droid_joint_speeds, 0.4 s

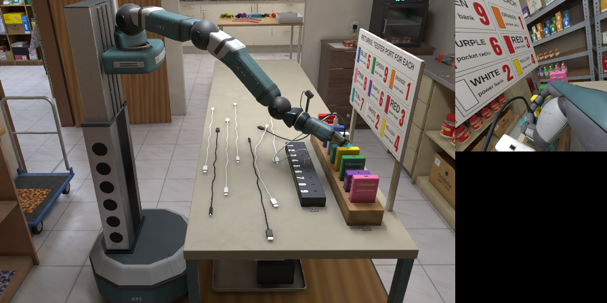R joints 31 89 43 -21 70, 802 -410 122, 87 13 -48, 17 -98 4, 0, tips 19 37 105, 19 55 108, 6 45 63. Torso joints 800. Base. Camera 452 -1497 639, -2 89 -45, 100 2 -1

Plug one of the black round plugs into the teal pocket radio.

[0.00, 0.06, -0.07, 0.00, -0.02, 1.00, 0.002, 0.005, -0.003, 0.001, -0.005, -0.005, 0.000, 0.000, 0.000, 0.000, 0.000, 0.000, 0.000]
